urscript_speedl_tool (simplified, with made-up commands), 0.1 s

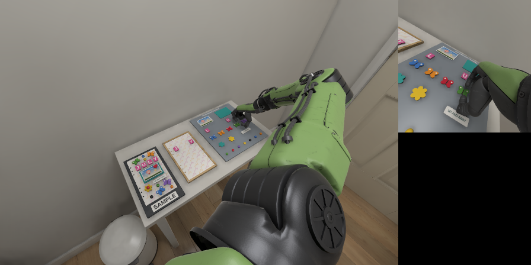R 201 610 604, -13 98 -14, -63 3 78, 14, tips 17 26 107, 17 68 108, 6 43 74, -10 40 66. Base. Head -51 48. Camera 628, 0 75 67, 100 0 0

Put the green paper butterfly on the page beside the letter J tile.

speedl(in_tool([-0.008, 0.025, 0.027, -0.08, -0.20, 0.12]), a=5)
rq_move(218)
set_thumb([0.000, 0.000, 0.000])
set_index([0.000, 0.000, 0.000])
set_middle([0.000, 0.000, 0.000])
set_ring([0.000, 0.000, 0.000])
set_base([0.000, 0.000, 0.00])
set_head([0.00, 0.00])
